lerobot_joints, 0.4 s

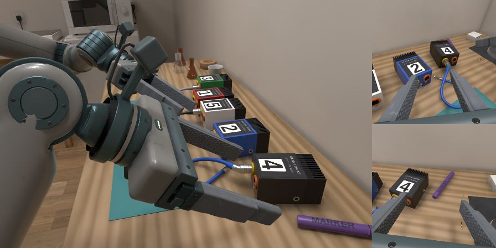R joints 33 22 -19 119 -164 88 31, 729 -221 121, 82 9 -57, 2 -99 -12, 103. L joints 52 38 -61 118 31 -49 -127, 689 39 118, 69 -58 -43, -53 -81 25, 63. Torso joints 644. Camera 609 -478 353, 14 87 -47, 98 -18 -5
{"right_j1.pos": 32.8, "right_j2.pos": 21.6, "right_j3.pos": -19.0, "right_j4.pos": 118.7, "right_j5.pos": -164.2, "right_j6.pos": 87.6, "right_j7.pos": 30.9, "right_grip.pos": 80, "left_j1.pos": 51.7, "left_j2.pos": 38.3, "left_j3.pos": -60.5, "left_j4.pos": 117.8, "left_j5.pos": 30.7, "left_j6.pos": -49.4, "left_j7.pos": -127.3, "left_grip.pos": 49, "t1.pos": 643.9}

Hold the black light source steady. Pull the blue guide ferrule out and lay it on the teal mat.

{"right_j1.pos": 52.9, "right_j2.pos": 17.5, "right_j3.pos": -40.8, "right_j4.pos": 95.7, "right_j5.pos": -163.8, "right_j6.pos": 95.0, "right_j7.pos": 49.6, "right_grip.pos": 75, "left_j1.pos": 57.1, "left_j2.pos": 26.9, "left_j3.pos": -64.3, "left_j4.pos": 103.7, "left_j5.pos": 39.4, "left_j6.pos": -52.5, "left_j7.pos": -130.7, "left_grip.pos": 36, "t1.pos": 644.2}
